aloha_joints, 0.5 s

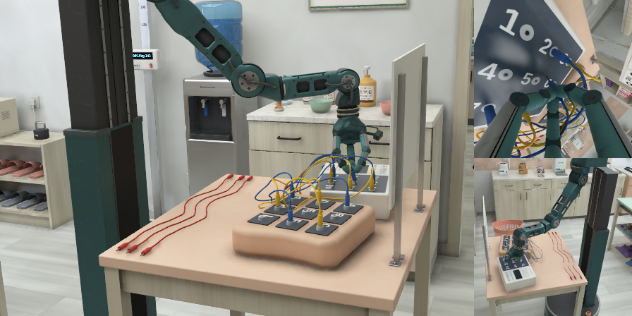R joints -26 35 60 -2 -90 101, 559 121 114, 22 -62 -75, 14 -74 66, 0, tips 0 -3 151, 10 6 152, -9 5 152. Torso joints 795. Base. Camera 912 -1449 552, -39 89 -24, 92 39 -4
[-0.450, 0.608, 1.040, -0.034, -1.579, 1.766, 0.00, 0.000, -0.003, 0.151, 0.010, 0.006, 0.152, -0.009, 0.005, 0.152, 0.795, 0.000, 0.000, 0.000]

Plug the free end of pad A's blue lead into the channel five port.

[-0.449, 0.593, 1.064, -0.032, -1.574, 1.762, 0.15, 0.000, -0.018, 0.153, 0.017, 0.010, 0.152, -0.017, 0.009, 0.152, 0.794, 0.000, 0.000, 0.000]
